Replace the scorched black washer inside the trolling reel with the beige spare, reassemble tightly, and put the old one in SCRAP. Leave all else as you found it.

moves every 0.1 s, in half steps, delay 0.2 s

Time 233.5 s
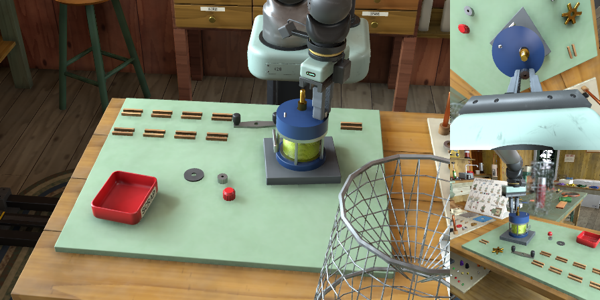C537 R534682515500600500557500582028e531594600

R500498500
R500482500
R500466500500496500500
R497456500500476500500
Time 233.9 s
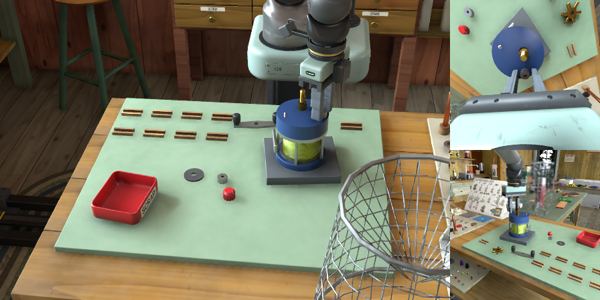C537 R534681515500600500558500581028e531594600

R492456499500452500500
R480462497500428500500
R471470494500408500500
R456484491500400500500
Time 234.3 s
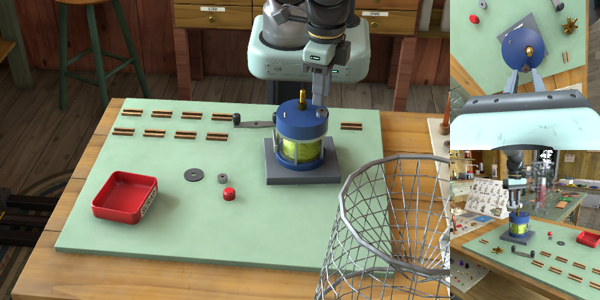C537 R532671515500600500527500596028e529592603

R446498491500400500500e455510493
R442512489500400500500
R442520489500398500500
R444528489500398500500
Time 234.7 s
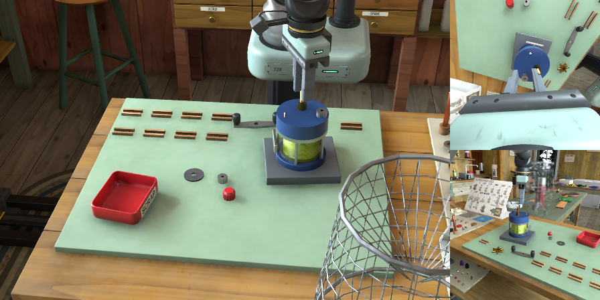C537 R522669513500600500462500593028e523593602

R444532489501400502500
R446536491501400502500
R448538491500400500500
R451538491500400500500
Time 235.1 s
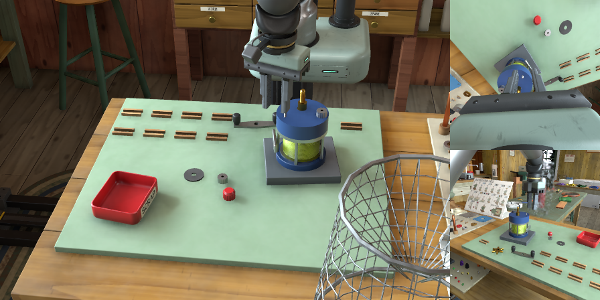C537 R510676510500600500408500540028e513597599

R453542490500398500500e449528488
R454544492500398500500e446532488
R454546492500400500500
R458548491500400500500
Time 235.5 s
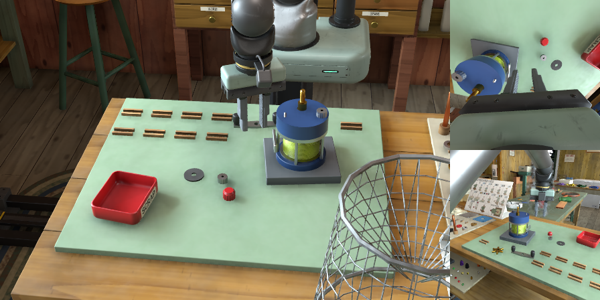C537 R499685508500600500406500465028e503602596

R458550491498400501500
R462552493498398501500
R468552494500398500500
R476548495500400500500
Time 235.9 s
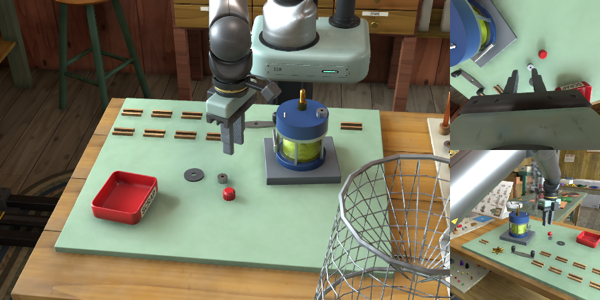C537 R488697506500600500466500406028e490612593

R483540498500404500500
R492530499498420501500e469528498
R496522498498440501500
R498510501500466500500
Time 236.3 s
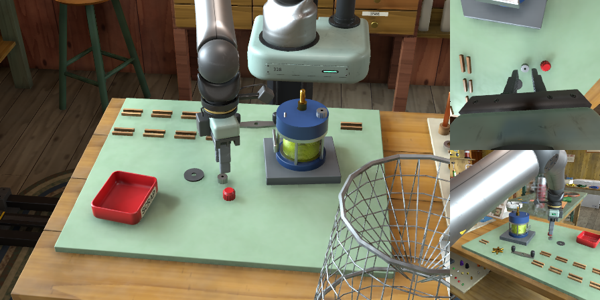C537 R485705506500600500529500404028e484618592

R500502500
R500500500
hold
R500502500
